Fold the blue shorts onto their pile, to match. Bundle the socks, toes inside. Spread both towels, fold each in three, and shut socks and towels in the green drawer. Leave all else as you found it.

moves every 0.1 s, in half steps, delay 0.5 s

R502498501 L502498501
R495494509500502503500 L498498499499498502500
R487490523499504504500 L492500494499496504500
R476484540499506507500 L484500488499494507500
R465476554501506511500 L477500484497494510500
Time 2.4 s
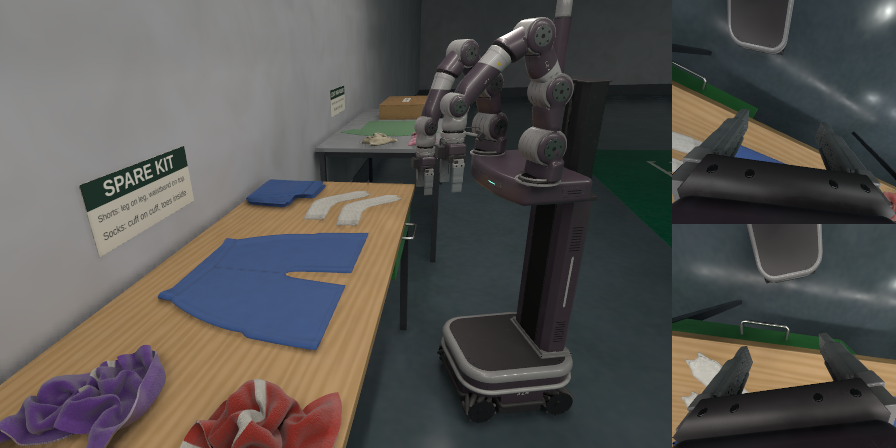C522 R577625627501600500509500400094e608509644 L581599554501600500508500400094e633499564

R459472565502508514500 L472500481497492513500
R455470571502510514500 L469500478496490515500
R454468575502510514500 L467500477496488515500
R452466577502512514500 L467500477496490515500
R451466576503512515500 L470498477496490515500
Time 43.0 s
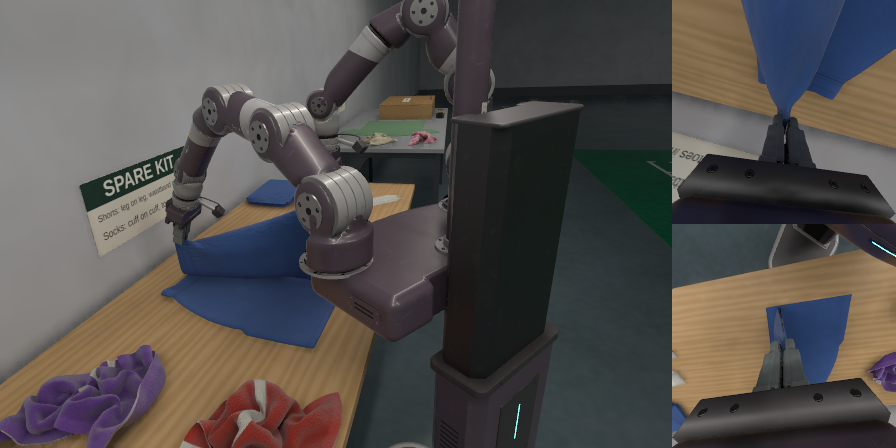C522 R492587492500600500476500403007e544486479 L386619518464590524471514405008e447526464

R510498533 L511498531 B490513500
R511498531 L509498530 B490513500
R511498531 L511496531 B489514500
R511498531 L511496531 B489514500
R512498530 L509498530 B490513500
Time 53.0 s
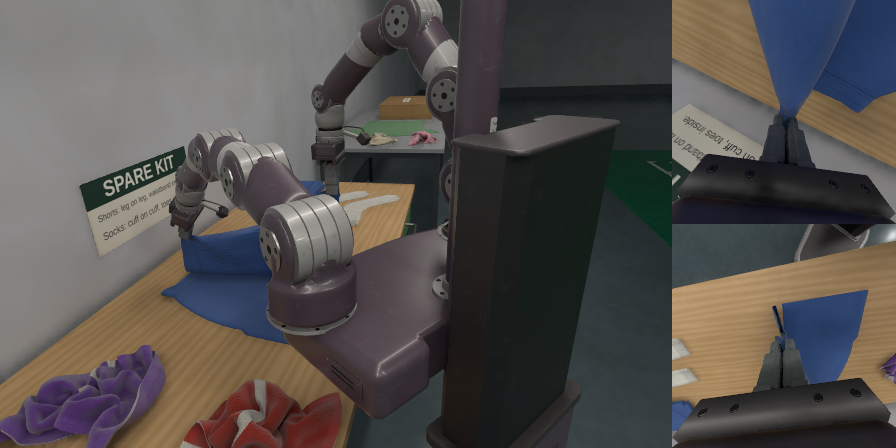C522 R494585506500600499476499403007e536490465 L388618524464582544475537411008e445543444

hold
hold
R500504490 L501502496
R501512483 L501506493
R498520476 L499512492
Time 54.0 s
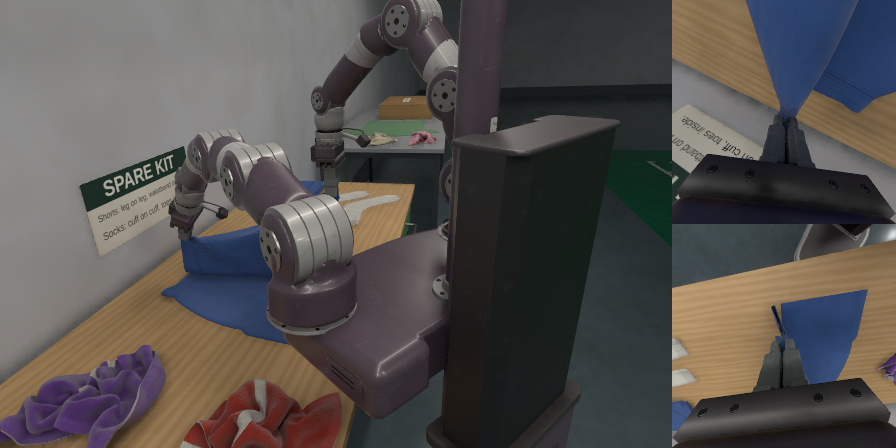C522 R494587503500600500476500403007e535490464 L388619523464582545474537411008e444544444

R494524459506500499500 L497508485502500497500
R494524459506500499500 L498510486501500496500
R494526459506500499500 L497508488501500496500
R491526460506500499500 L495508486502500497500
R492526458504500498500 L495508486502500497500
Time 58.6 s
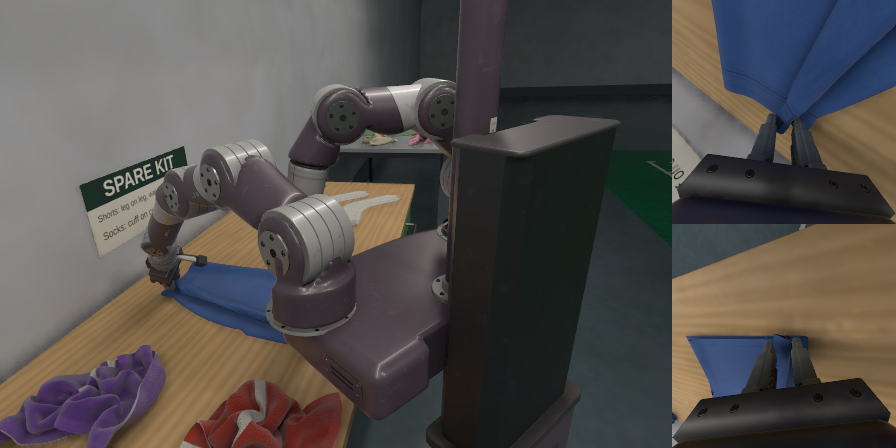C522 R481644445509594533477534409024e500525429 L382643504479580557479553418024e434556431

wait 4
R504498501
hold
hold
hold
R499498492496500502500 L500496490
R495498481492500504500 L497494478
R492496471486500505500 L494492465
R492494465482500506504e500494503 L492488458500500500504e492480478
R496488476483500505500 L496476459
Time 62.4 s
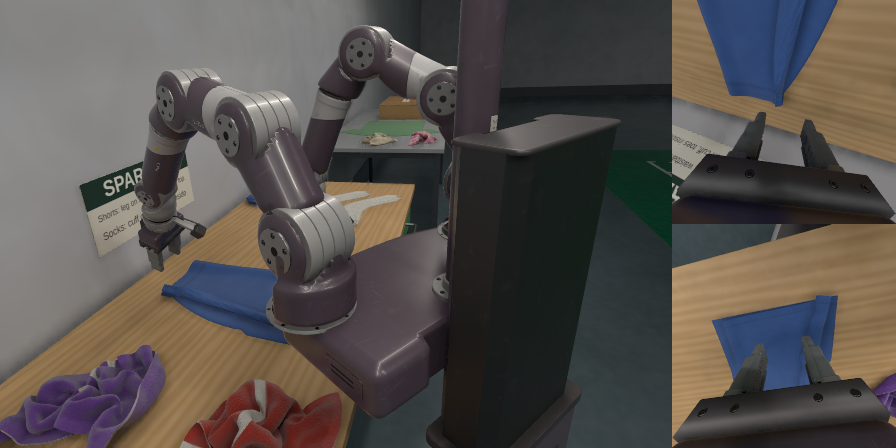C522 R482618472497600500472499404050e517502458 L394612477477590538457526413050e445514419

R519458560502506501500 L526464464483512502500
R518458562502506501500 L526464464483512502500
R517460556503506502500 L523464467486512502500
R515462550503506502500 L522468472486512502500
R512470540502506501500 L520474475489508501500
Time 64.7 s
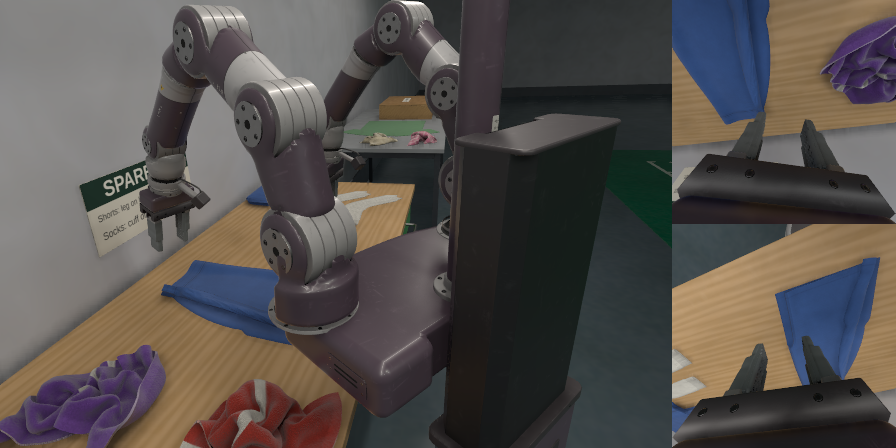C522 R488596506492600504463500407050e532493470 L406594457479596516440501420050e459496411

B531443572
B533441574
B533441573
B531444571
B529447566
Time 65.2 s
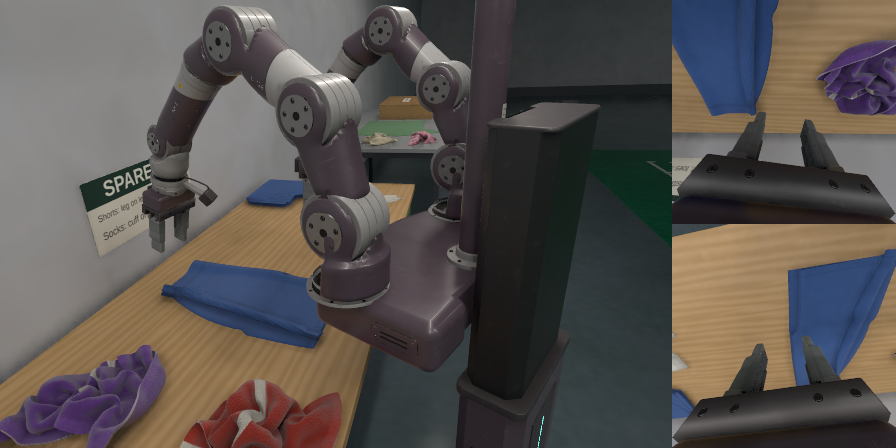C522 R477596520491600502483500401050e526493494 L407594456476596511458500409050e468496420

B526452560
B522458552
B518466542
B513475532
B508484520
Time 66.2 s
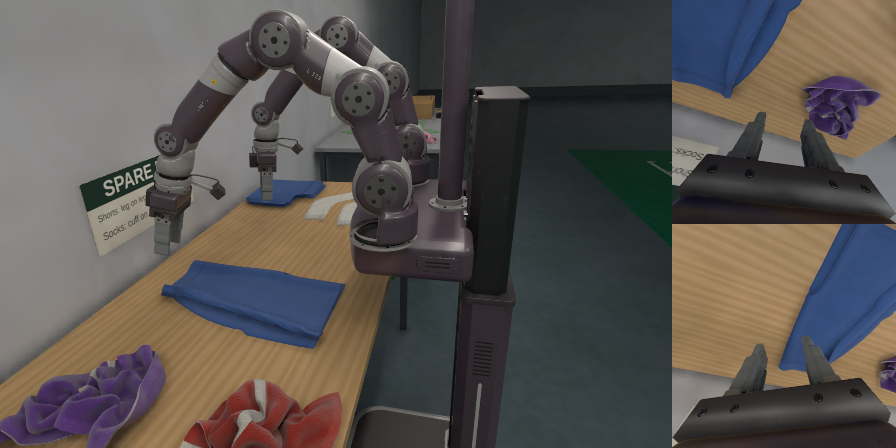C522 R445596540491600497524500403050e502493534 L407594452474597501498500400050e478496444

R501500508499504502500 L515512514496522499500
R502498507500506503500 L519514515496528499500
R503498505500508503500 L523514516497532498500
R505498507500508503500 L525516517495534496505
R503498510500508503500 L524518518494534498500
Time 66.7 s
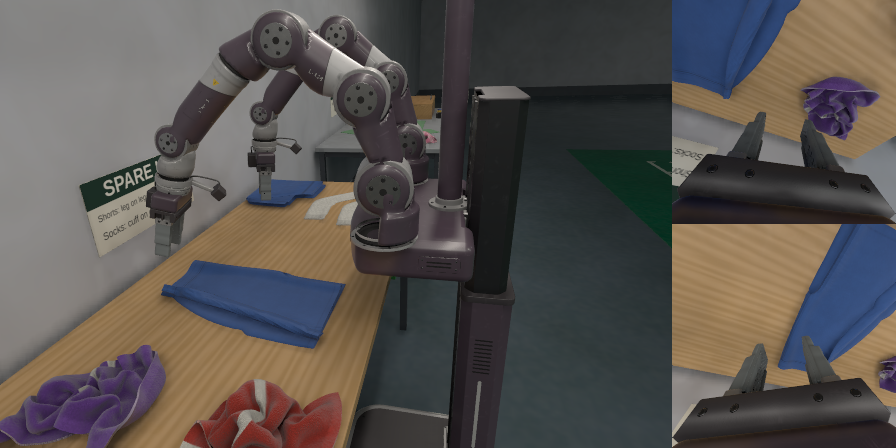C522 R445596539491600498523500403050e502493535 L408594452474597502494500400054e478496444

R503498510500508503500 L524518518494534498503
R503498510499508502500 L522518517495534496500
R503498510499510502500 L522518517495536496503
R501498508502510501500 L524518518497536498500
R502498507502508501500 L525518517497534498503
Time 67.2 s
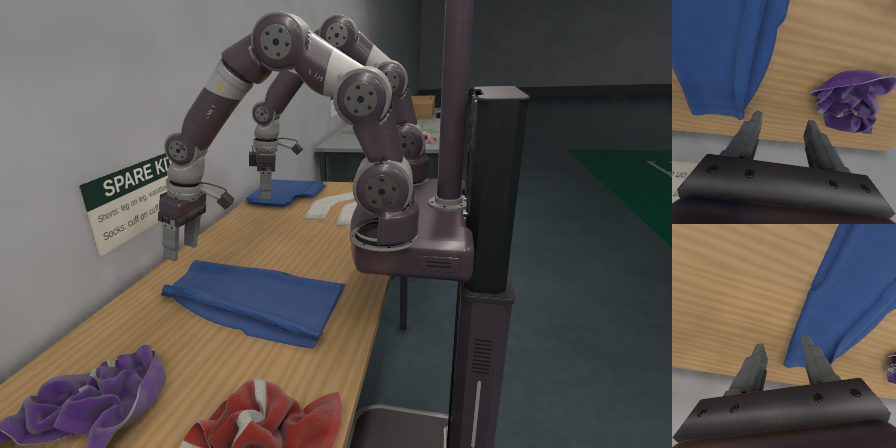C522 R445596542489599499516500401050e503493536 L413599457477597504465496407059e478497445

R504498508500508503500 L525518517495534496500
R504498508500508503500 L525518517494534498503
R503498510500508503500 L522516517496534499500
R503498510500508503500 L522516517497536498503
R504498508500508503500 L525518517495536496500
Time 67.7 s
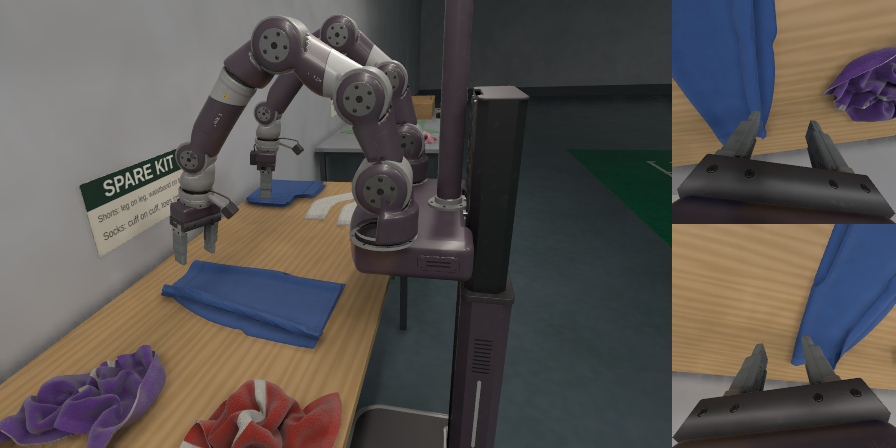C522 R445596544487599500508501400050e503493536 L419604462482598507436494423068e477498447

R502498507500508503500 L525518517494534498503
R501498508499508502500 L523518516494534498500
R503498510499508502500 L525518517497534498500
R504498508500508503500 L523518516497534498500
R504498508500508503500 L523518516495534496505
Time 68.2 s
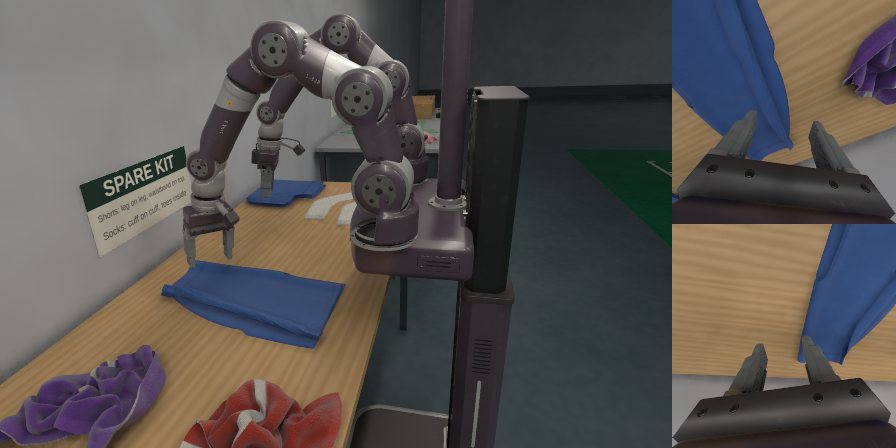C522 R446596546485599501500501400050e504492537 L425610466487599508414493449074e477500450

R504498508500510503500 L523518516494534498500
R501498508502510501500 L523518516496534499503
R501498508502508501500 L523516516497536498500
R504498508500508503500 L523516516495536496503
R504498508500508503500 L525518517495534496500
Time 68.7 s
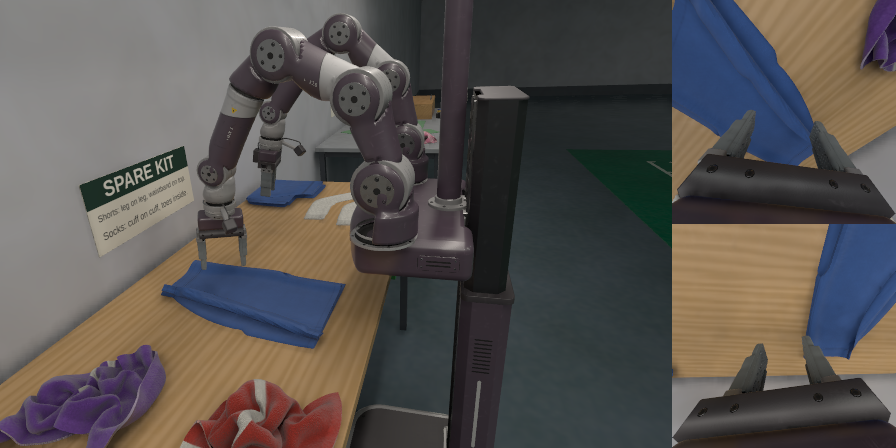C522 R446596549483599502493500400050e505492538 L431615471492599507402494479082e476502453

R504498508499508502500 L523518516495534496503
R504500508499508502500 L523518516496534499500
R501500508500508503500 L523518516496534499503
R503498510500508503500 L523518516495534496500
R504498508500508503500 L522522514495532496500
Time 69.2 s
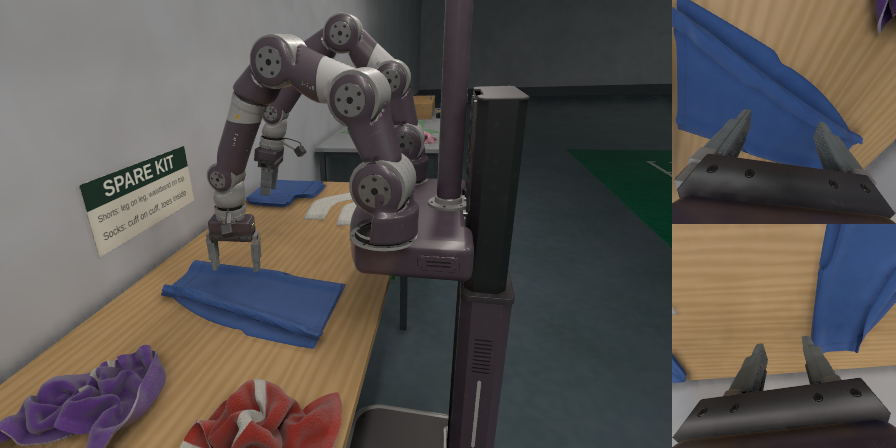C522 R446596551481598504484501401050e506492538 L437620475497600504401496513088e475505457

L519538515498522499500
R503498500500502500500 L516558515500510500500
L515564514
L513560513
L510548510
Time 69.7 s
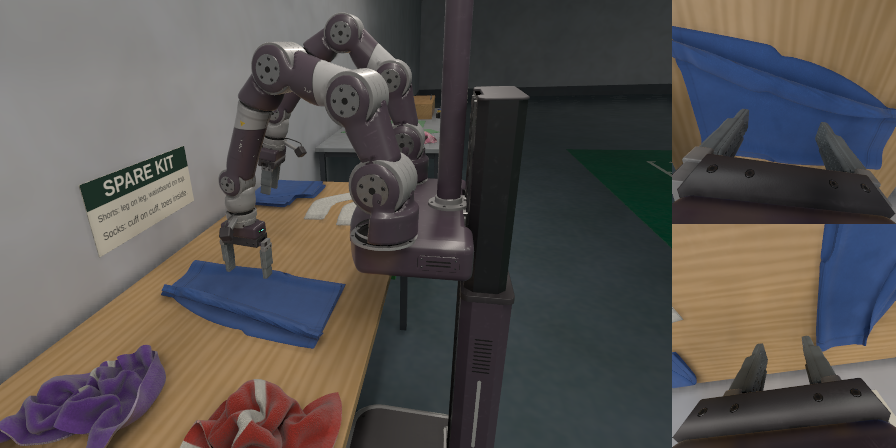C522 R446596554480598505477500403050e506492539 L443626480500600500410500543094e474508463

L508536506
L505518504
R501498498
hold
hold
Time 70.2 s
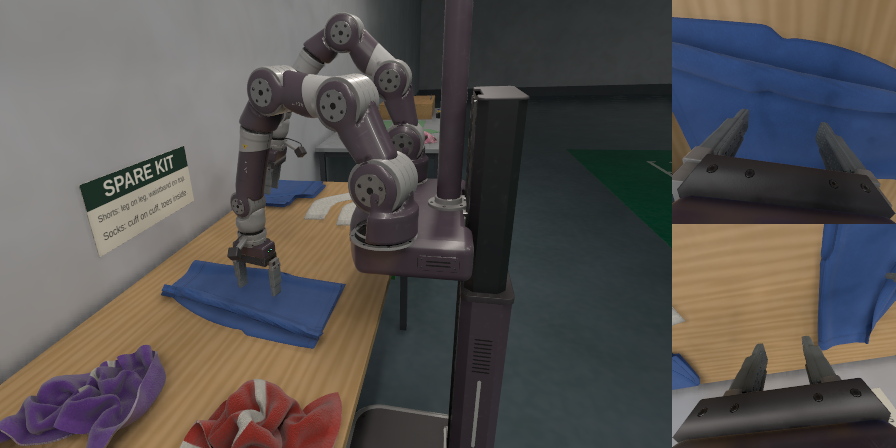C522 R446596554480598505476500403050e506492539 L446642483500600500412500547094e469520469

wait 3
R501498498 L500500497
hold
L501498498
hold
hold
L503502500
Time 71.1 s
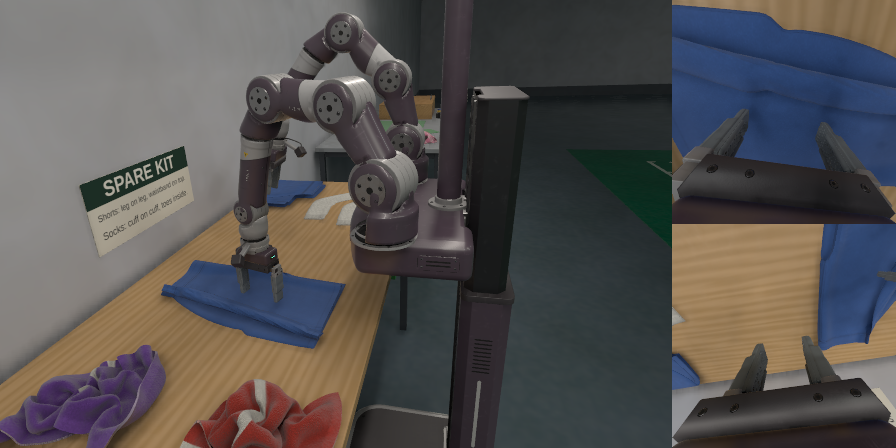C522 R446596554480598505476500403050e506492539 L446644484500600500412500547094e468522470

L501506498
L501508498
L501508498
L501506498
L501506498
L502508501
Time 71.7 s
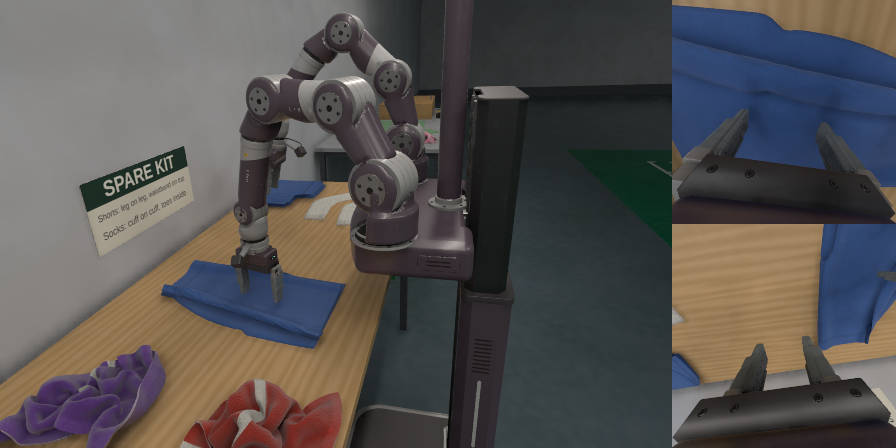C522 R446596554480598505476500403050e506492539 L446645484500600500412500547094e468522470

L502510501
L501508498
L501508498
L501508498
L503508500
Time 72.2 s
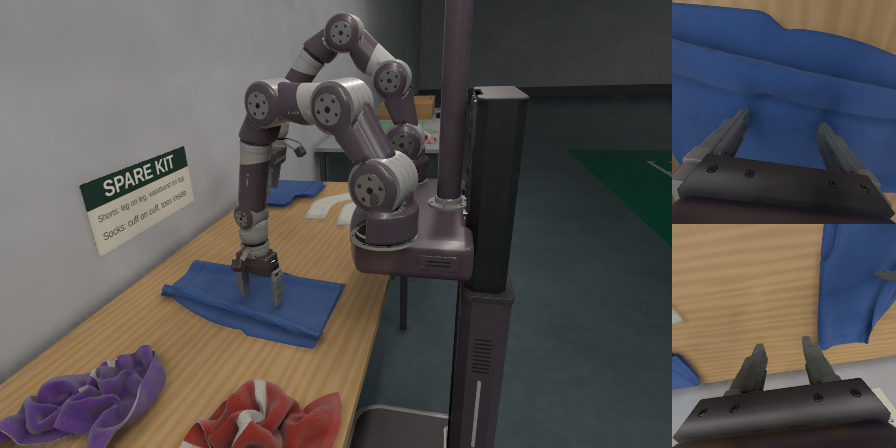C522 R446596554480598505476500403050e506492539 L446647484500600500412500547094e467524471

L503506500
L501498498
hold
hold
hold
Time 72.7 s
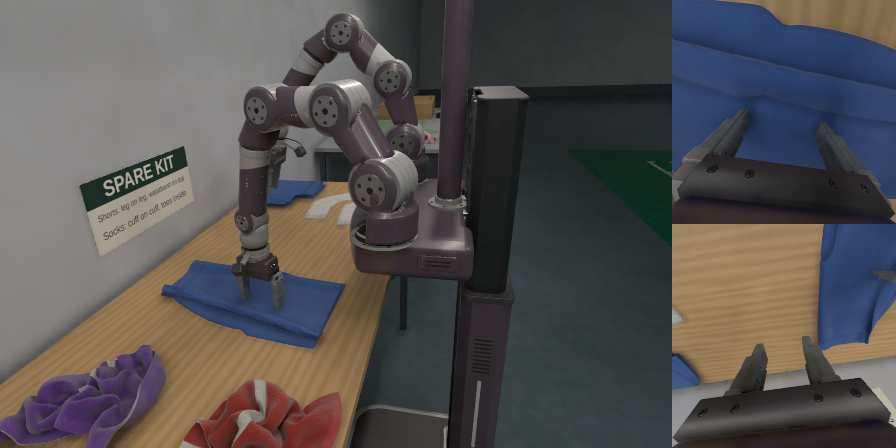C522 R446596554480598505476500403050e506492539 L446650484500600500412500547094e466527471

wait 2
L499498494
L497496488499498502500
L492494481
L489496476
L487498472
L486498469
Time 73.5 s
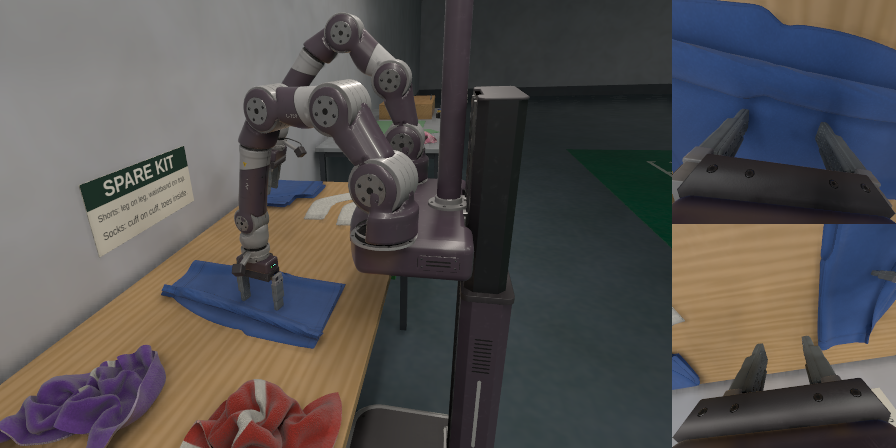C522 R446596554480598505476500403050e506492539 L446650484500600500412500547094e466526471

L486498469
L485498468
L485498468
L486498469
L486498469
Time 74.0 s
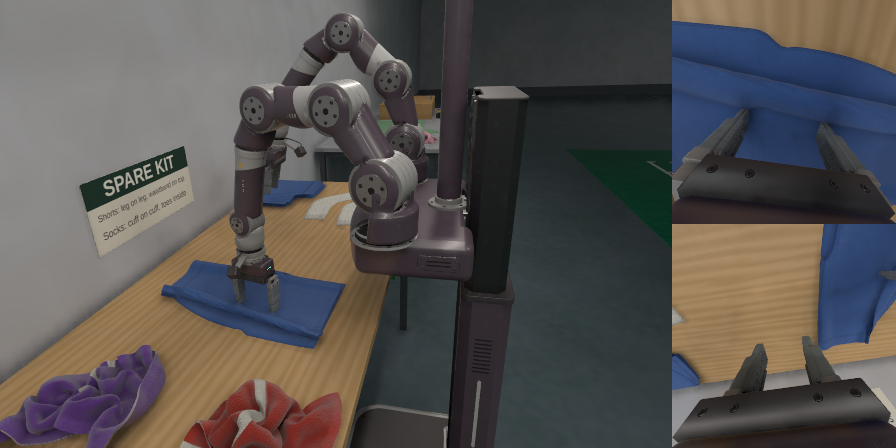C522 R446596554480598505476500403050e506492539 L443649478500600500411500546094e464526466

L486498469
L485498470
L485496470
L486496469
L486496469
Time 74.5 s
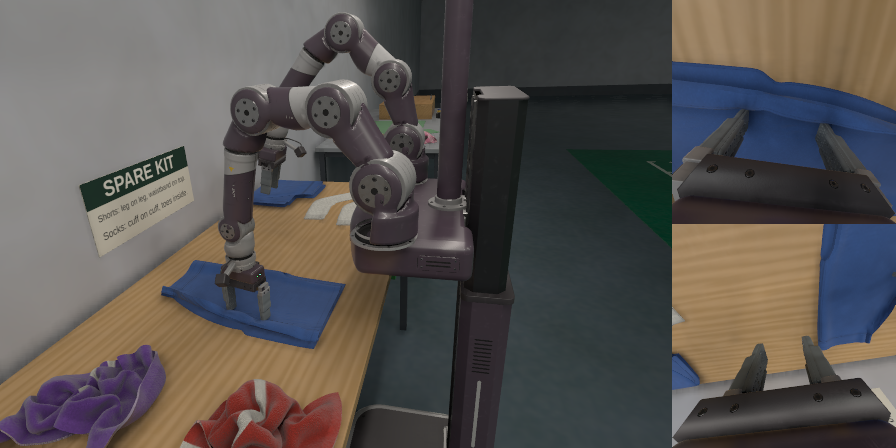C522 R446596554480598505476500403050e506492539 L439649470500600500411500546094e461526460

L486496469
L486496469
L485498470
L487496472
L490486477
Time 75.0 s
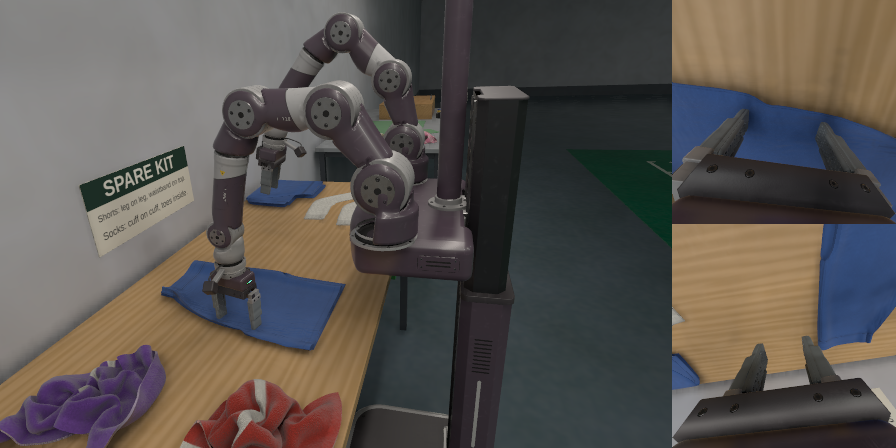C522 R446596554480598505476500403050e506492539 L435649461500600500411500546094e459526454

L494478485
L496470492
L499466494
L500464497
L500466497
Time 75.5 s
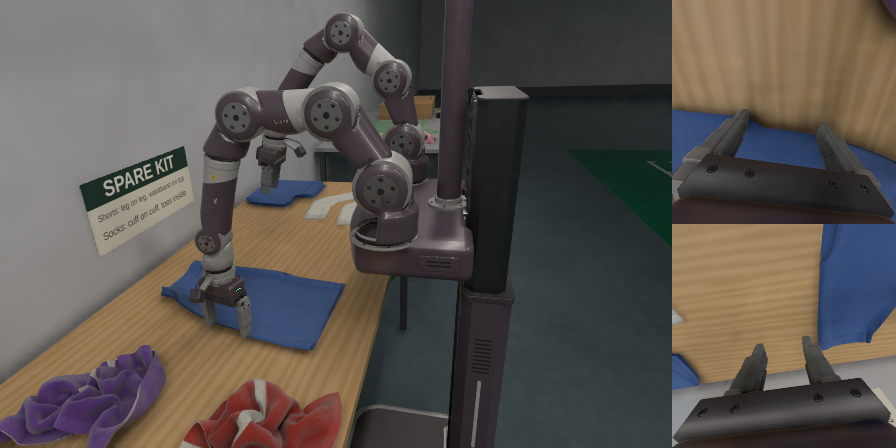C522 R446596554480598505476500403050e506492539 L431648454500600500411500546094e457525449

L500466497
L498466496
L500466497
L500466497
L500468497
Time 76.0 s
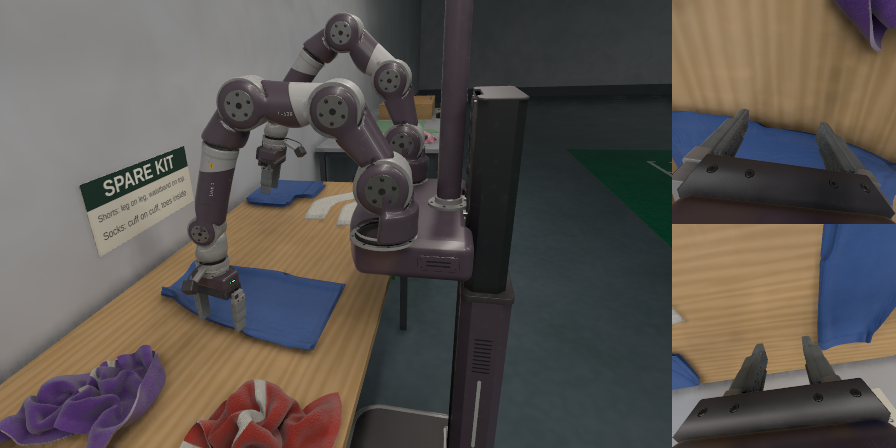C522 R446596554480598505476500403050e506492539 L429640452499600500411499546094e460519447

L498470496
L500476497
L501482498
L501490498
hold
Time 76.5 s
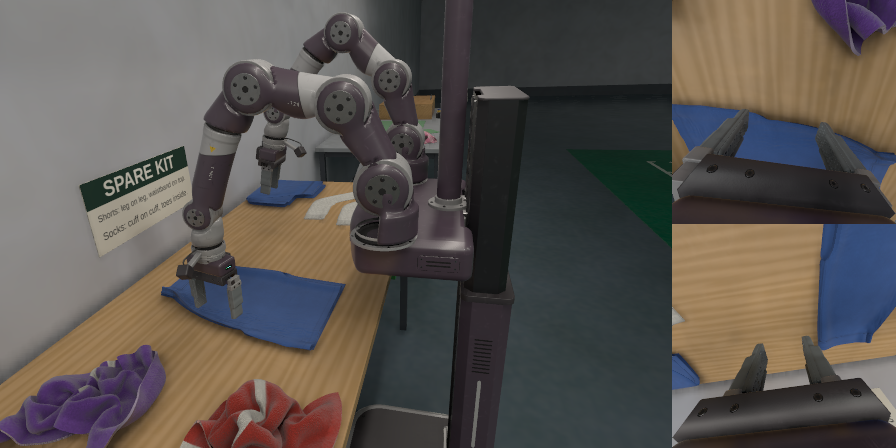C522 R446596554480598505476500403050e506492539 L429631451499600500411500546094e464513446

hold
hold
B504501500
B516503500
B531506501
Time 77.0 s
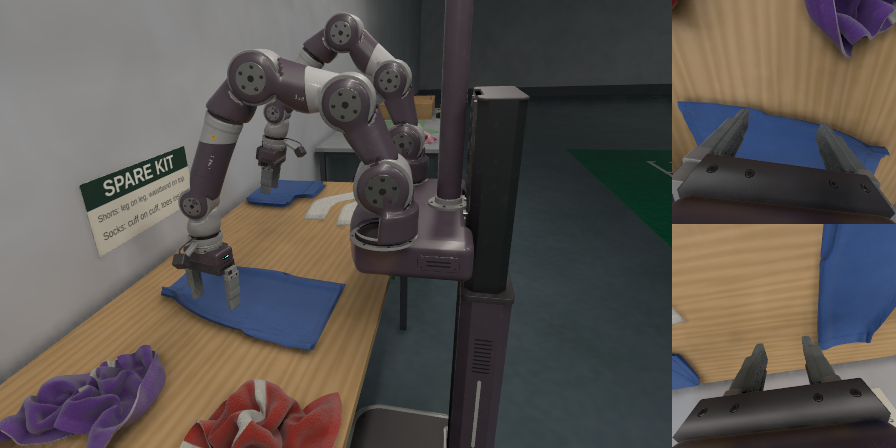C522 R446596554480598505476500403050e506492539 L428626450500600500411500546094e466510445

B540507501
B540507501
B532506500
B517504500
hold
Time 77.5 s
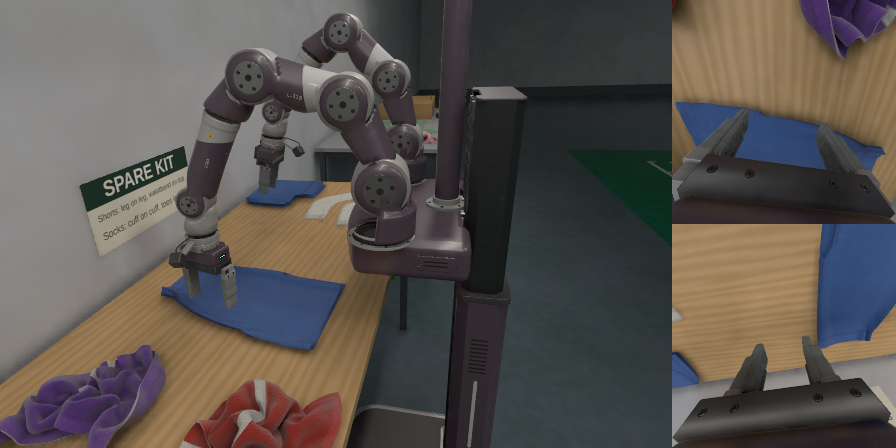C522 R441595554479598505476500403050e499492540 L423625451499600500411499546094e459510446

hold
hold
hold
hold
hold
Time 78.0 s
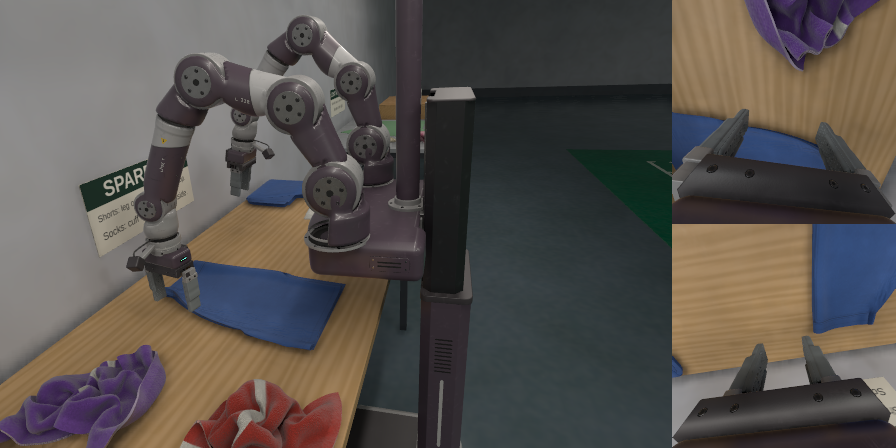C522 R425596554480598505476500403050e486491540 L407627451500600500411500546094e446510446

hold
hold
hold
R497504498501494498500 L498500506500498500500
R489512494501486498500 L493500515500496500495
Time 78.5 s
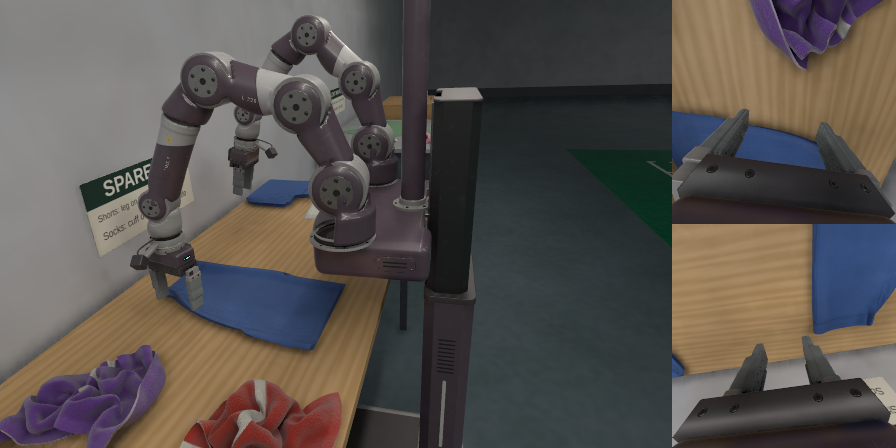C522 R425596555480598505476500403050e486492540 L408627451500600500411500546094e446510446

R485520490502478497500 L490500523502496501500
R483522489504472498500 L488500529500496503496
R483526486505468497500 L485500532500494503500
R480528484504466495500 L484500533502492501496
R477528484504464495500 L484502533503492502500
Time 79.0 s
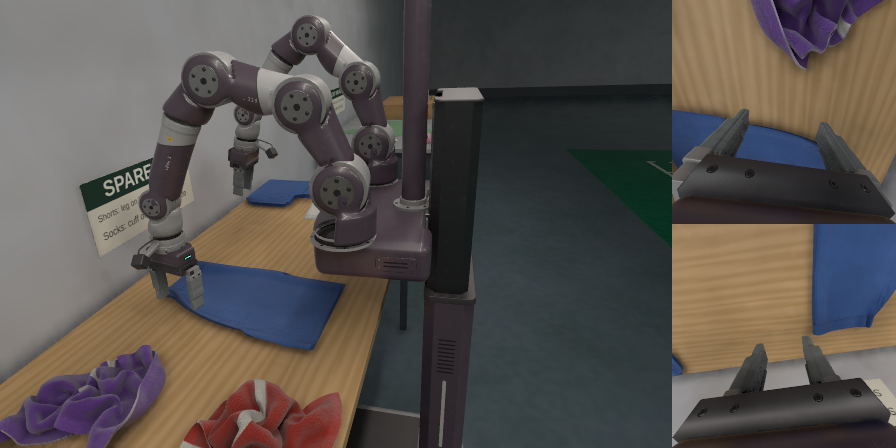C522 R425597554480598504481501402050e484493540 L408626453500600500411500545089e446511447

R477528484505464497497 L483500535502492504496
R478528486505464497500 L484500536500492503500
R478528486504464498500 L486500535502494501496
R478528486504466498500 L486500535502494501500
R478530486505466497500 L484500536502492504496
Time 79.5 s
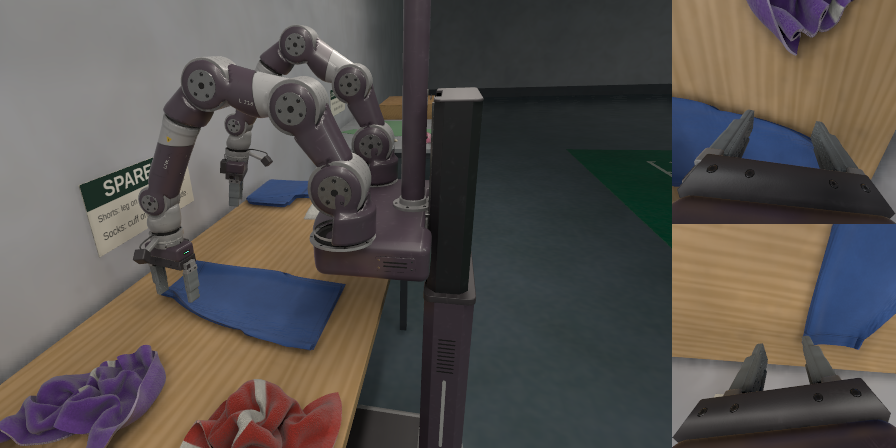C522 R419605550484599502511504401050e476498540 L403627461498600501408498539081e444513452

R478530486504464495500 L483502535502492504500
R478528486504464495500 L484502533502494501496
R478528486505466497500 L484500533502494501500
R478528486505466497500 L483500535502492504496
R478528486504464498500 L486500535502492504500
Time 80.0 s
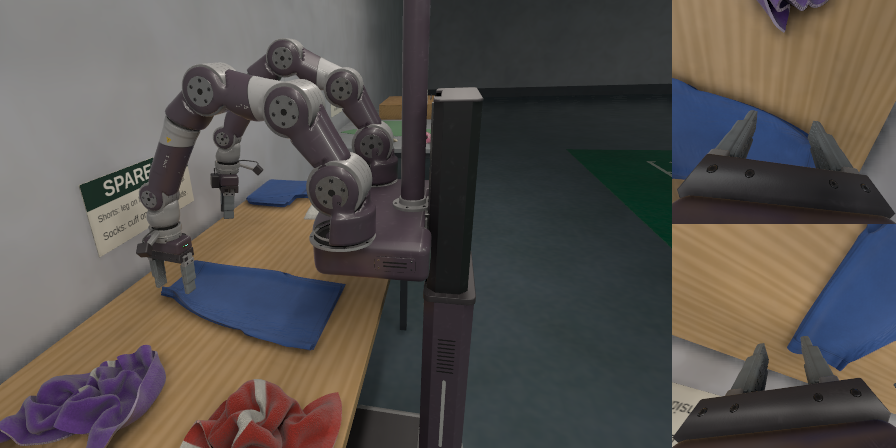C522 R412613546487599502543507410047e467506539 L398628471496600501406496533069e442515457

R478528486504464498500 L484502536502494501495
R474532482504466495500 L482512539501496498500
R470538477501466493500 L480520542500498497496
R469542475499464494500 L479526547499500494500
R470540477499464494500 L479526547499500494496
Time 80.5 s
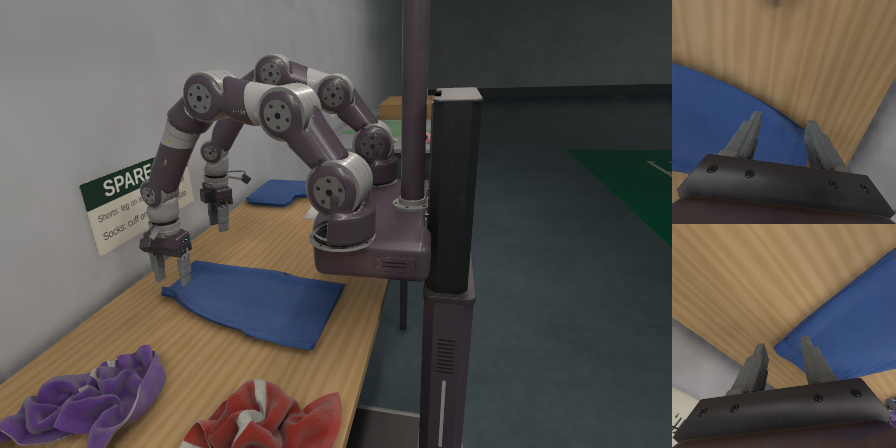C522 R406621543491600502571508430047e459514537 L393628480493600501404493526061e441519462

R472538478499468494500 L481524544500500497500
R475534480501472496500 L483522538500500497500
R480526484500476497500 L487516530500500497500
R485518486498482499500 L490512523
R493508492500490500500 L496506512
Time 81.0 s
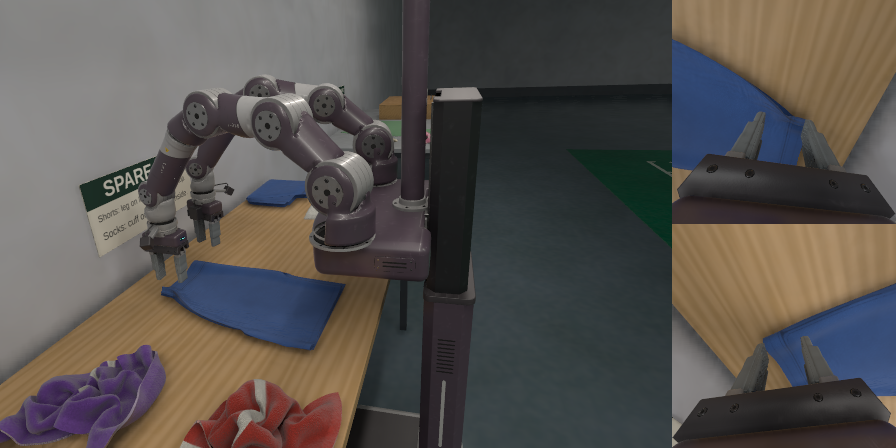C522 R398632537497600501590503457047e451528534 L388634492498600500403498524048e436530469

hold
hold
L503498500
hold
hold
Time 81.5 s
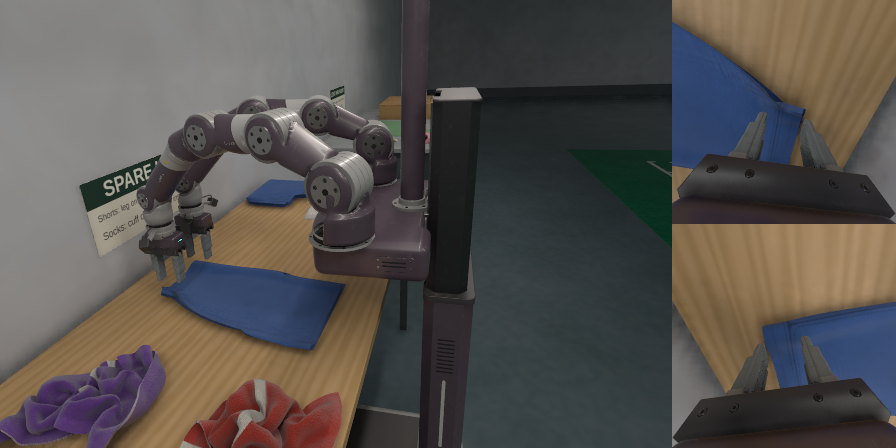C522 R392639533500600500597500476047e447538532 L384639499500600500403500524048e433539474

R500498500
hold
R502498501
hold
hold
hold
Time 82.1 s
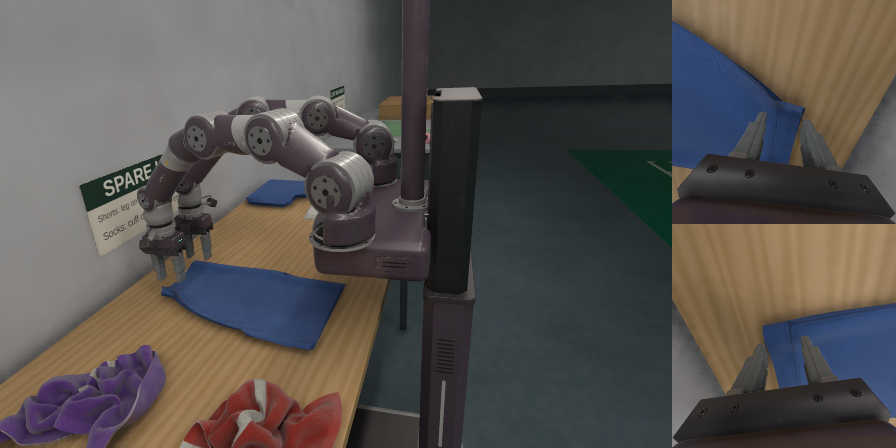C522 R392639533500600500597500476047e447538532 L384639499500600500403500524048e433539474

R503504500 L503504500
R501512498 L502512501501500498500
R500520500 L502520501
R500522500 L500524503
R500524500 L500526503
R500524500 L502526504
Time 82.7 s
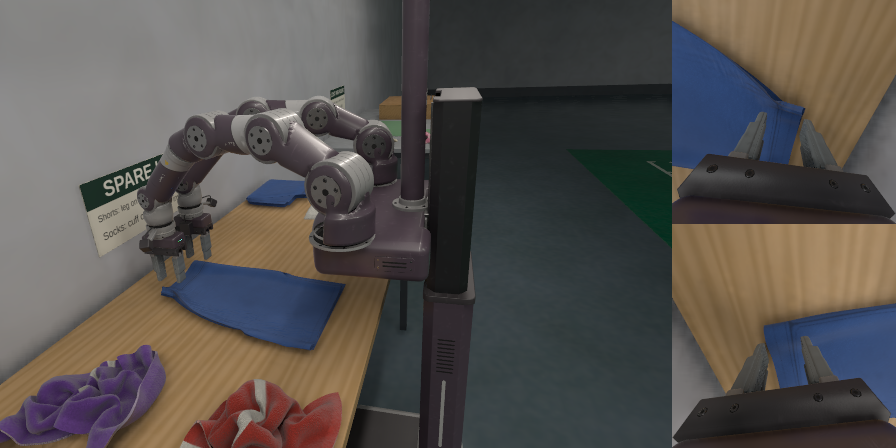C522 R392639533500600500597500476047e446538533 L384639499499600500403499524048e433539474

R502520501 L503522502
R502514501500500500497 L502516501
R503508500
L503500500500500500497
L503498500500500500496
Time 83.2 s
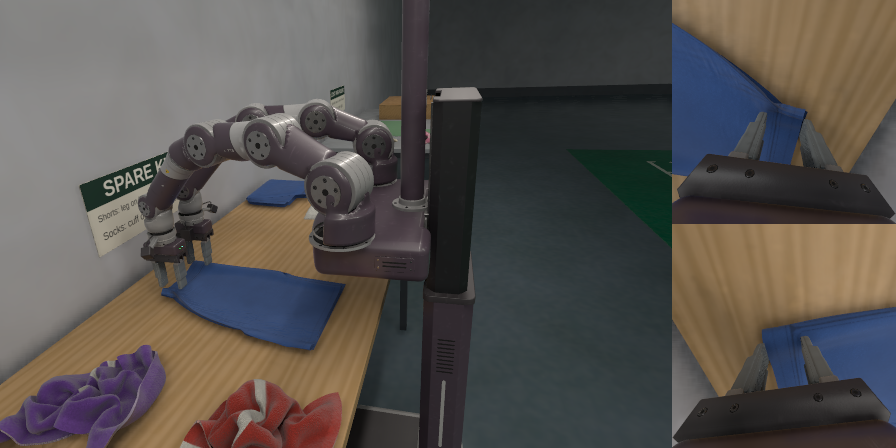C522 R392645533500600500597500476047e445544533 L384645500500600500403500524048e432545475

hold
hold
hold
R500500500499500502503
R500502500 L503502500500500500503
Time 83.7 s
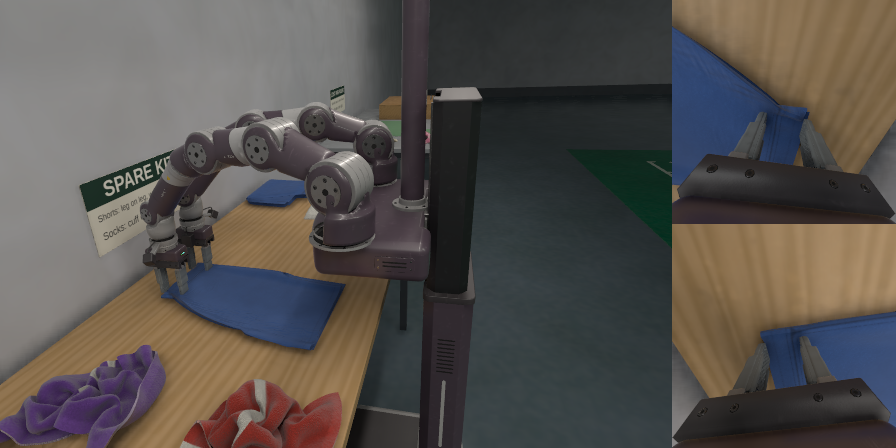C522 R392648534500600500597500476044e445546533 L384648500501600500403500524044e432547475

R503502500 L503504500
R503502500500500500497 L501506498500500500497
R503504500 L501506498
L503504500
R503504500 L503504500
hold
